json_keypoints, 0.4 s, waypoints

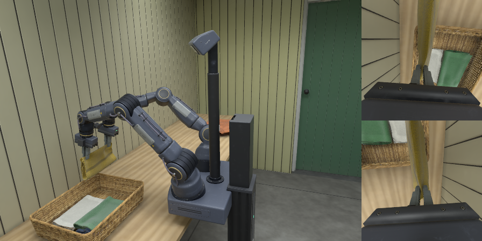R 619 -4 1078, 21 0 -98, 98 0 21, 8. L 619 176 1079, 20 0 -98, -98 0 -20, 8. Base. Camera -342 1146 1612, 37 -88 -28, -93 -38 -5
{"right": {"points": [593.5, -3.4, 1195.8, 604.8, -3.8, 1075.5, 632.3, -3.8, 1081.4]}, "left": {"points": [594.6, 176.1, 1196.7, 605.6, 176.2, 1076.4, 632.6, 176.3, 1082.0]}, "base": [0.0, 0.0, 0.000]}

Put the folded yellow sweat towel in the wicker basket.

{"right": {"points": [593.1, -0.2, 1195.9, 606.5, -1.2, 1076.0, 630.4, -1.2, 1081.2]}, "left": {"points": [594.3, 179.4, 1196.3, 607.2, 179.5, 1076.3, 630.9, 179.5, 1081.3]}, "base": [-1.6, 113.0, 0.002]}
